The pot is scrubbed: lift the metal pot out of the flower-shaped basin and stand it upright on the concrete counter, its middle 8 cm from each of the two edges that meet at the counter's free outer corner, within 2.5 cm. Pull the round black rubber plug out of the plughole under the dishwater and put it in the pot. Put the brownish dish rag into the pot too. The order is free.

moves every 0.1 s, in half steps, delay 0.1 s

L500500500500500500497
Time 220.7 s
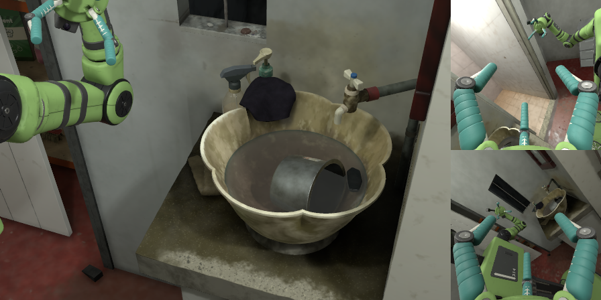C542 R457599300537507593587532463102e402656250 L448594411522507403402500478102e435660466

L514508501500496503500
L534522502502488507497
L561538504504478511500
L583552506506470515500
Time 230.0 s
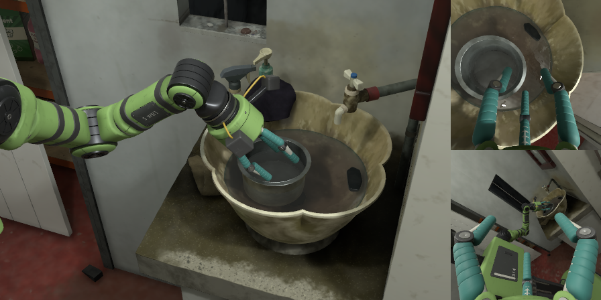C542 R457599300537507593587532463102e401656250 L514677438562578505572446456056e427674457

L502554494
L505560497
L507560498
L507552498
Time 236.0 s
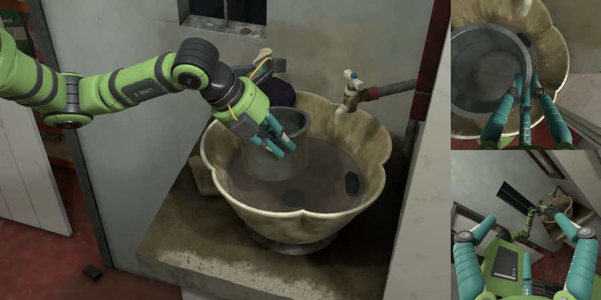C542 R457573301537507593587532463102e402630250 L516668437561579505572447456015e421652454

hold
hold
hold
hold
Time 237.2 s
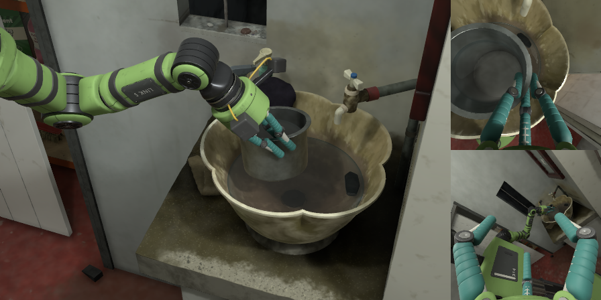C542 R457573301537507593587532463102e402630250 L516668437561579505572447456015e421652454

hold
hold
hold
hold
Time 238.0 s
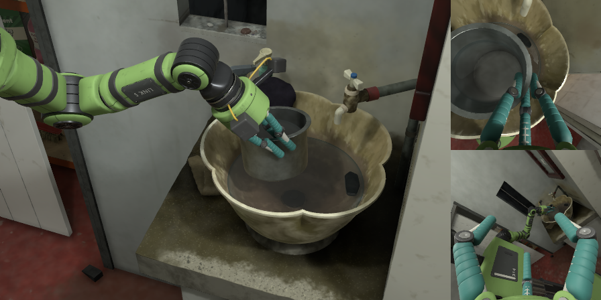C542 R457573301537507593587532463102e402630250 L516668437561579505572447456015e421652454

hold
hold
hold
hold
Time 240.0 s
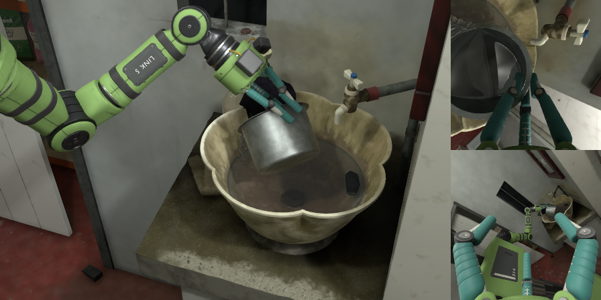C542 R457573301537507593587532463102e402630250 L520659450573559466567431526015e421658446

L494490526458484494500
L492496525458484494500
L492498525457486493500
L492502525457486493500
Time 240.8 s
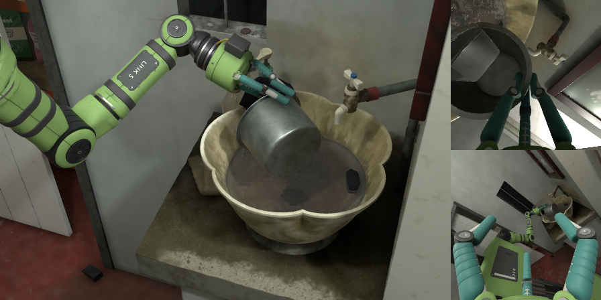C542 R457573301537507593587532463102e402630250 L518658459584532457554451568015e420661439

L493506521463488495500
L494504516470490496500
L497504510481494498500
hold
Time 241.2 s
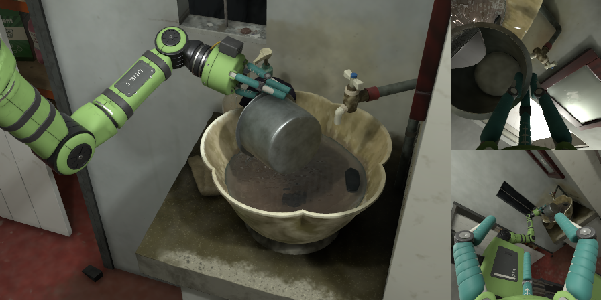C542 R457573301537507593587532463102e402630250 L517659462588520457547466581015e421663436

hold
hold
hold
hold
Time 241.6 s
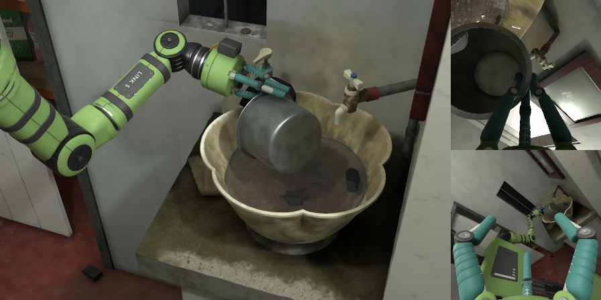C542 R457573301537507593587532463102e402630250 L517659463589517458546469583014e421663435

L500498500497500500500
hold
hold
L500500500500500500500
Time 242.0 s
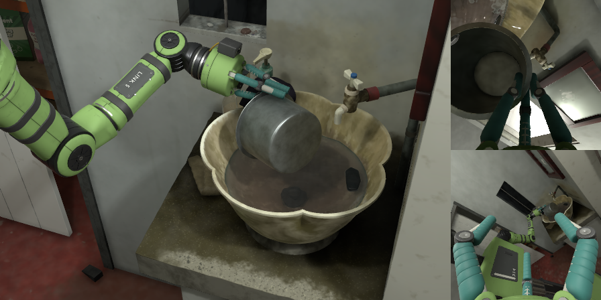C542 R457573301537507593587532463102e402630250 L517659463589517457546470584014e421663435

hold
hold
hold
hold
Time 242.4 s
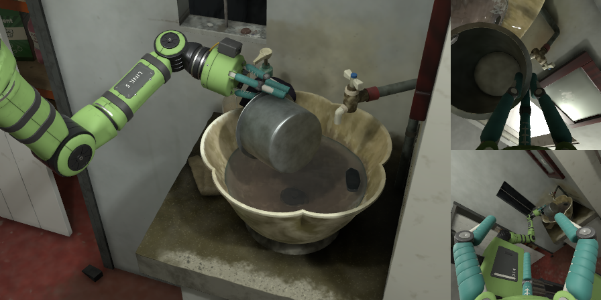C542 R457573301537507593587532463102e402630250 L517659463589517457546470583014e421663435

hold
hold
hold
hold
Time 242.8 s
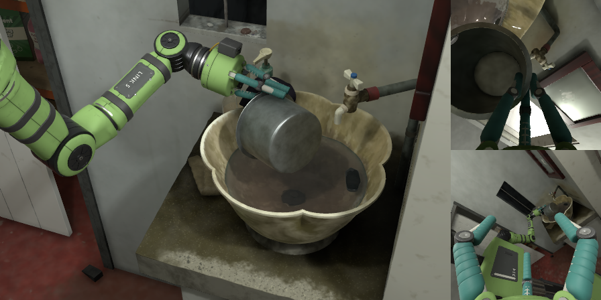C542 R457573301537507593587532463102e402630250 L517659463589517457546470583014e421663435

hold
hold
hold
hold
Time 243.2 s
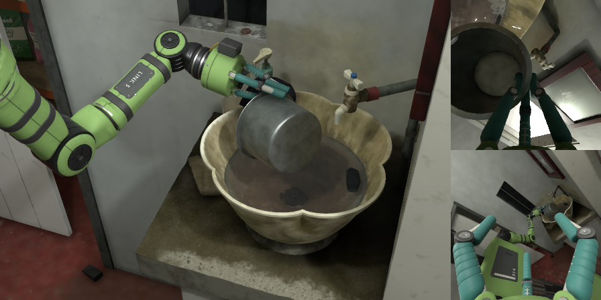C542 R457573301537507593587532463102e402630250 L517659463589517457546470583014e421663435

hold
hold
hold
hold
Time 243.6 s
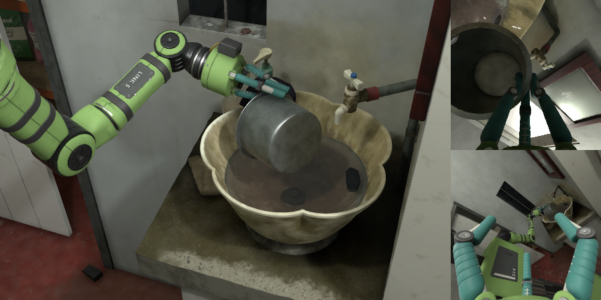C542 R457573301537507593587532463102e402630250 L517659463589517457546470583014e421663435

hold
hold
hold
hold
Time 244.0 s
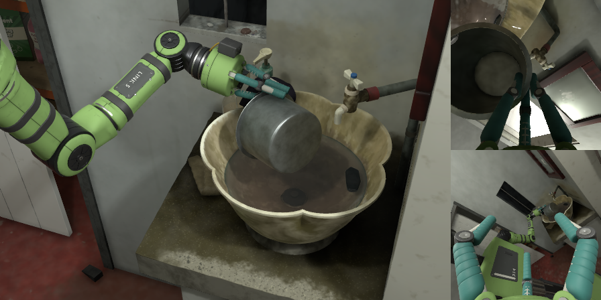C542 R457573301537507593587532463102e402630250 L517659463589517457546470583014e421663435

hold
hold
hold
hold
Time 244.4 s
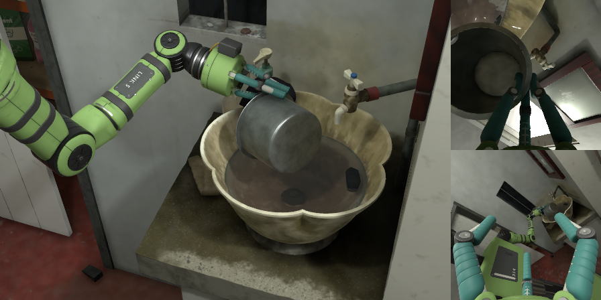C542 R457573301537507593587532463102e402630250 L517659463589517457546470583014e421663435

hold
hold
hold
hold
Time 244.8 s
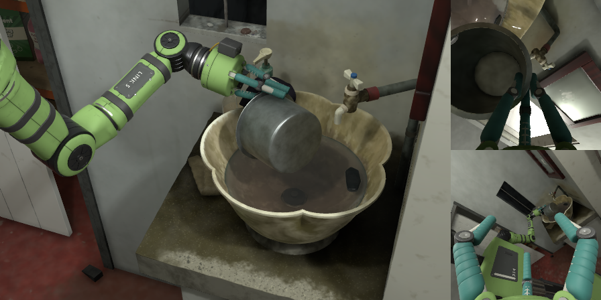C542 R457573301537507593587532463102e402630250 L517659463589517457546470583014e421663435

hold
hold
hold
hold
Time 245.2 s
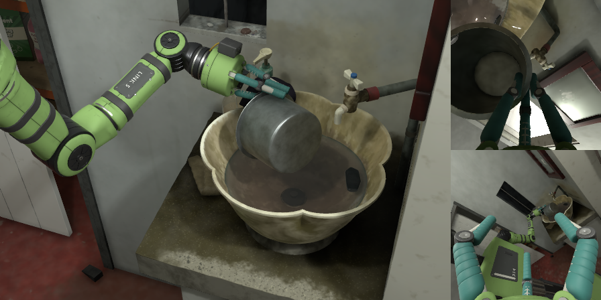C542 R457573301537507593587532463102e402630250 L517659463589517457546470583014e421663435

L498498499501502498500
L496492492507506495500
L493484484512512492500
L491478477519518487500e503498503
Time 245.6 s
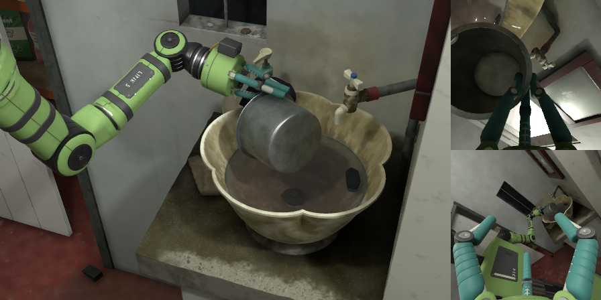C542 R457573301537507593587532463102e402630250 L517659463588517457547468583014e421663436

L489474473525522482500
L489472470529526480500
L489470470531528479500
L487472471531530479500
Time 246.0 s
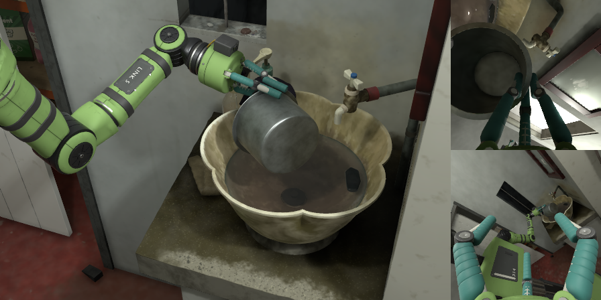C542 R457573301537507593587532463102e402630250 L515655458584516449552453571014e421662437

L486472476531530479500
L487476479531528479500
L487476481532528477500
L488478483532528477500
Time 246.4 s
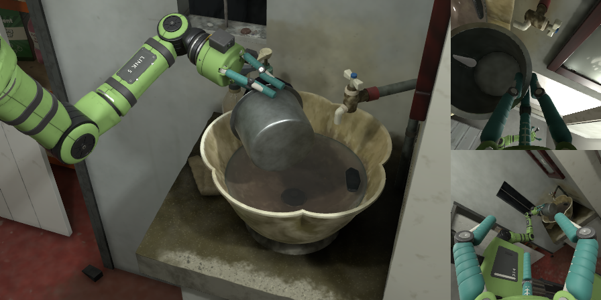C542 R457573301537507593587532463102e402630250 L513650454576516438556434551014e422660441

L490480487532528477500
L489480488532528480500e517480527
L488482490532528480500e518480525
L483482489532530480500
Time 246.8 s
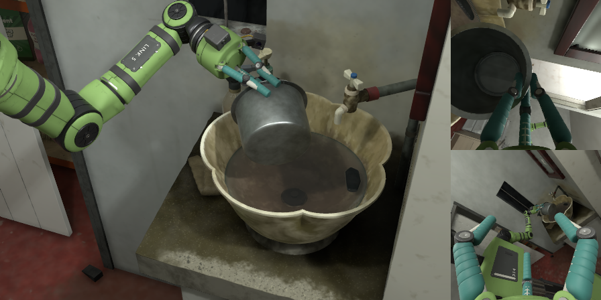C542 R457573301537507593587532463102e402630250 L511647451568520429552419527014e424657446

L475484487531530479500e494480532
L460486485532530477500e468480541
L446490484532528477500e450480544
L436492481532528477500e441482540
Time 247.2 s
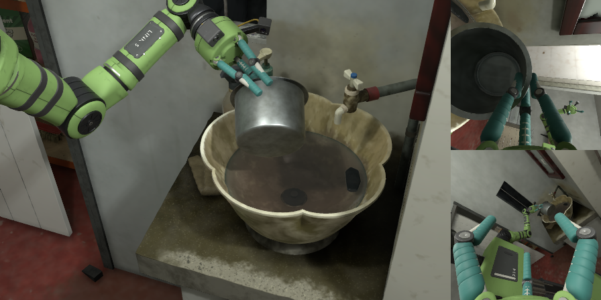C542 R457573301537507593587532463102e402630250 L507644449557526422544410502014e424653451

L429492475531528479500e438482534
L428492474531530479500e439482530
L425492474532530480500e436478530
L422496475532530480500e437480526
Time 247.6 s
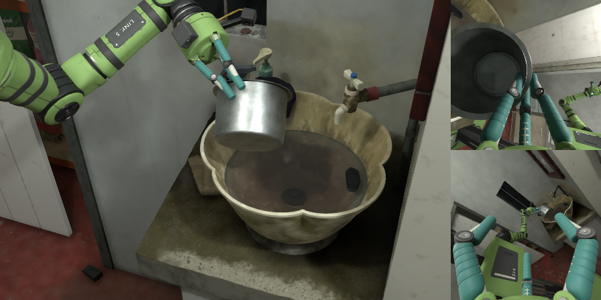C542 R457573301537507593587532463102e402630250 L495643445548535420530407478014e413650458

L418498476532530480500e431478524
L413506477531530479500e425480516
L407510480531530479500e417476512
L402516481531530479500e411476504
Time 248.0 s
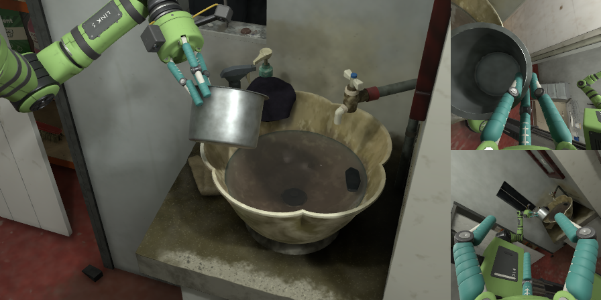C542 R457573301537507593587532463102e402630250 L481643441539545420513411456014e401647462

L398518483531528479500e406472500
L398520483531530479500e408480489
L396520484532530480500
L401524485532530480500
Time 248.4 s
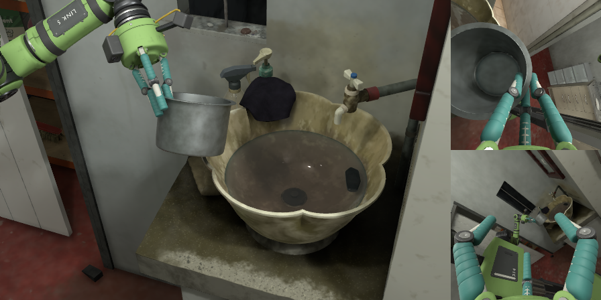C542 R457573301537507593587532463102e402630250 L464646438533556423493421439014e385643462

L408530486532528480500
L421542489531528479500e424488460
L433552494531528479500e428482461
L447564498532530480500
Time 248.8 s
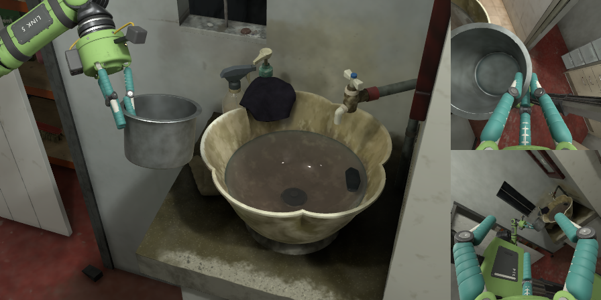C542 R457573301537507593587532463102e402630250 L448651436528566430473436428014e372642455

L457572501532528480500
L467582502529526480500
L476590501525522482500
L486600501519518487500
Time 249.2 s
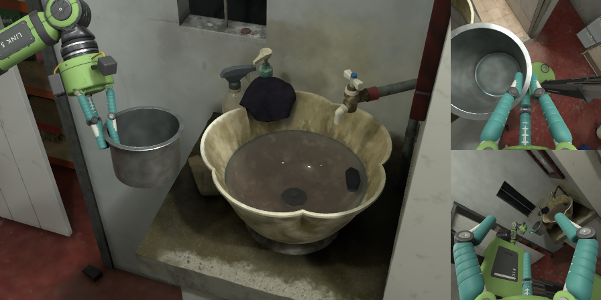C542 R457573301537507593587532463102e402630250 L440663436526575439453454424014e363642447

L496610502515512491500
L507620504
L515620504
L525612505
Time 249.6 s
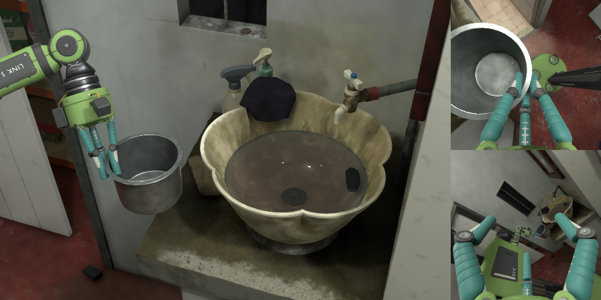C542 R457573300537507593587532463102e402630250 L438681436525579444444464425014e361646439

L532598506e537534489
L542578506e545534499
L546562507e547530503
L542548506
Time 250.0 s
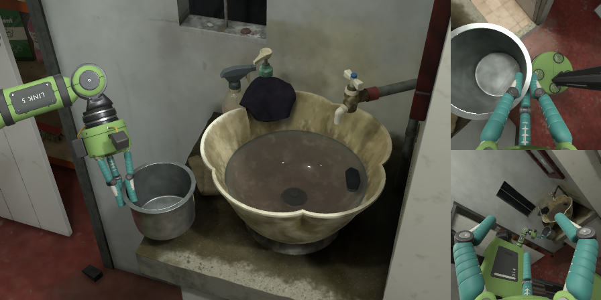C542 R457573301537507593587532463102e402630250 L443699437525579444444464425014e367651437

L532540506
L519530502
L510522503501500498532
R498500499
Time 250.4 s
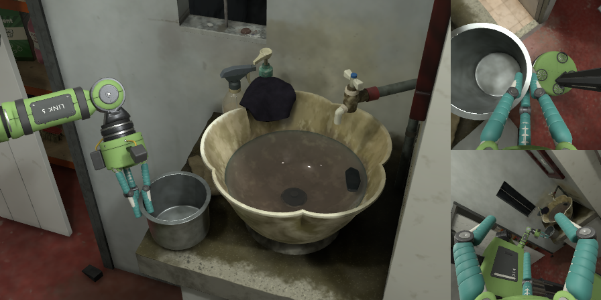C542 R457573301537507593587532463102e402630250 L450707438525579444444464425014e373655438

L500506500
hold
hold
hold
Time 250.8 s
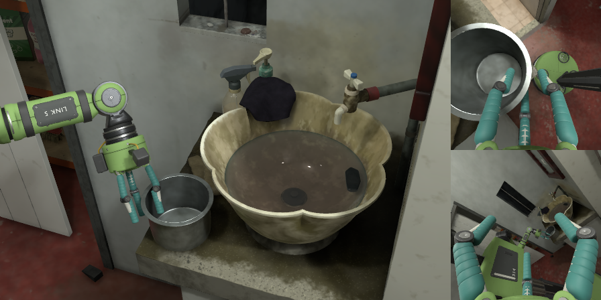C542 R457573300537507593587532463102e401630250 L450709438526579444444465425046e374655438

L495484509
L490468515
L485446524
L482432524
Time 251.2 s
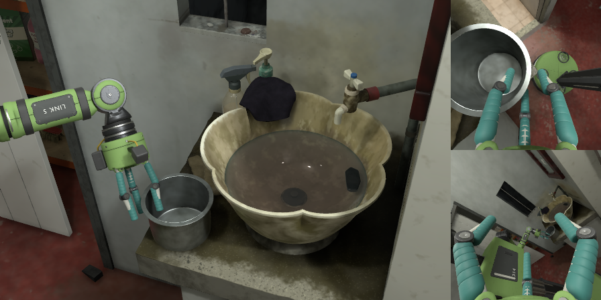C542 R457573300537507593587532463102e401630250 L450707439526579445444465425046e373654439

L478416523e481476520
L478402518e479476519
L480390509501500498500
L483384504505500497503
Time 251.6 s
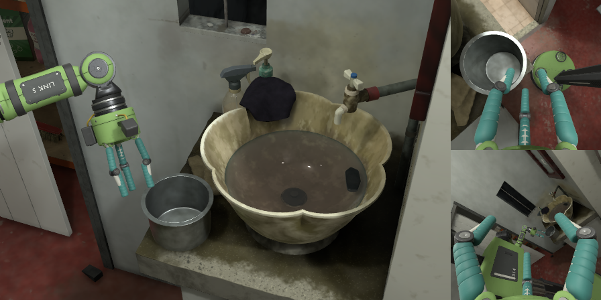C542 R457573301537507593587532463102e401630250 L446693443526579445444466425046e369650442

L493382502511500493500
L503386503515500491506
L526402503517500488500
L550422508520500485500
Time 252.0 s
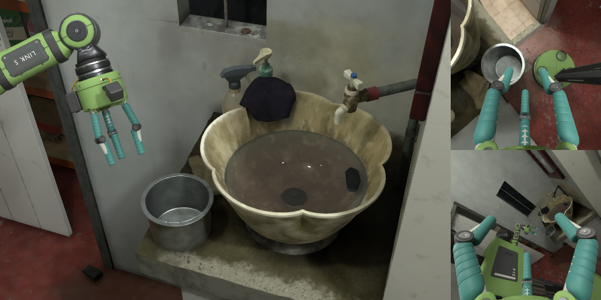C542 R457573300537507593587532463102e402630250 L444673444529581449443472423052e366645447

L578452513520500485500
L600478518519500487503e577510548
L616498520517500488500
L624506522517500488500
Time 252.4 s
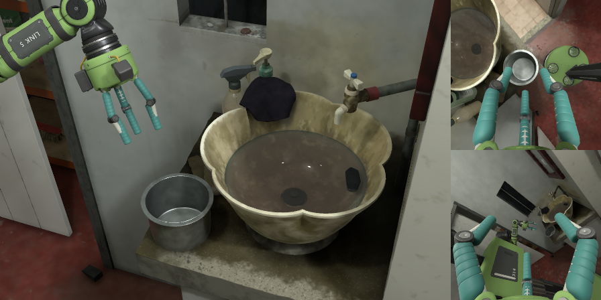C542 R457573300537507593587532463102e402630250 L455663445535584459442486420055e374644454

L627510522517500488500
L628512521519498487503
L628512521519498487500
L627512522519498487500
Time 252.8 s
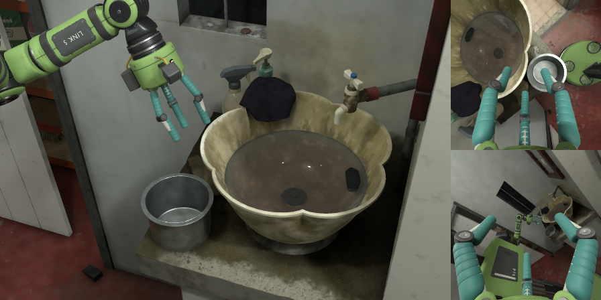C542 R457573300537507593587532462102e402630250 L477664449540586468441497419058e390644462

L624512522516500487500
L617512522516500487500
L601512519515500489500
L581508515512500492500
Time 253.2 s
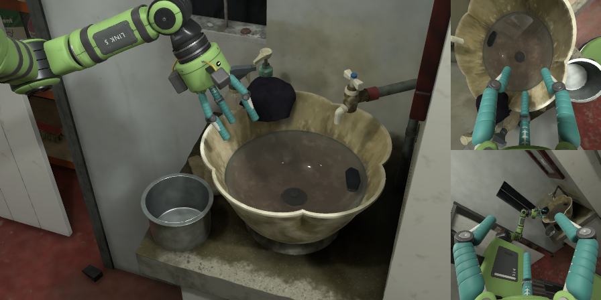C542 R457573300537507592587532462102e402630250 L498666453546585476441509420058e406642467

L552506509508500494500e540496499
hold
L507502501501498498500
hold
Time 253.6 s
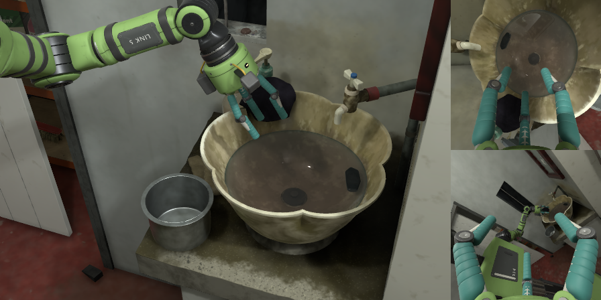C542 R457573300537507593587532462102e402630250 L510668455549585481442516420058e414640467

hold
hold
L508522496503504503500
L515546494506508505492
